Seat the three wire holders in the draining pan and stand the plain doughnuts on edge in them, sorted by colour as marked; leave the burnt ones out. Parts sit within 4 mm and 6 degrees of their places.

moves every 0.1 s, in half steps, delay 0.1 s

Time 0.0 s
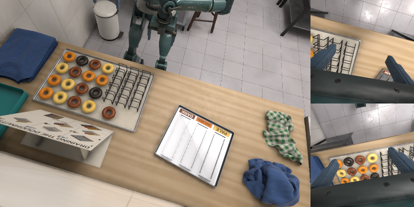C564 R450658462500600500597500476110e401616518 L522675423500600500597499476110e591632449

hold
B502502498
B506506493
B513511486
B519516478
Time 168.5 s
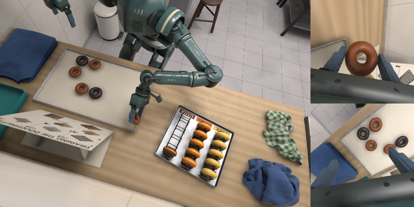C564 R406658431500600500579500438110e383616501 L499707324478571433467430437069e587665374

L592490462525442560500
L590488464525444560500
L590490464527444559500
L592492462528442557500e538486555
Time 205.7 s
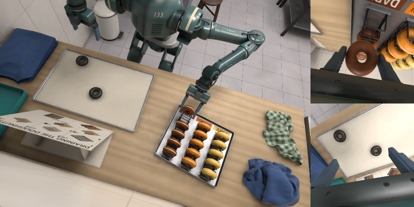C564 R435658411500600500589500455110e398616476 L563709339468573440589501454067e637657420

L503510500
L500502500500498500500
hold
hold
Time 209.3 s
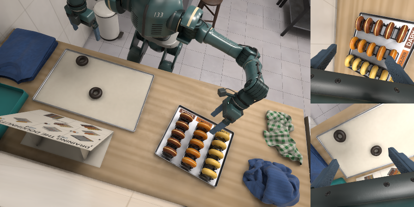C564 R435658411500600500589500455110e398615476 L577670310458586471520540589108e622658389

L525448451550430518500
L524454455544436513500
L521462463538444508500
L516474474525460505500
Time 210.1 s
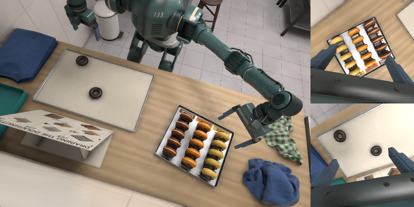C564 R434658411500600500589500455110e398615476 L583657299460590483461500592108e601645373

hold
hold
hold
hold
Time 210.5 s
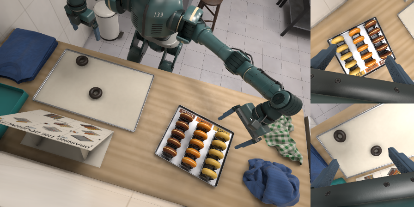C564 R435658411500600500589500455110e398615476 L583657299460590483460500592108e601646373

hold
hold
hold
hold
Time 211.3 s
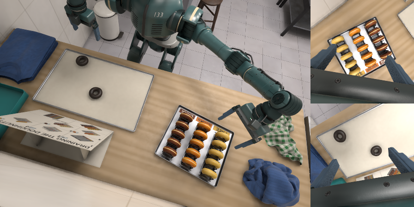C564 R435658411500600500589500455110e398615476 L584657299460590483460500592108e601646373

done
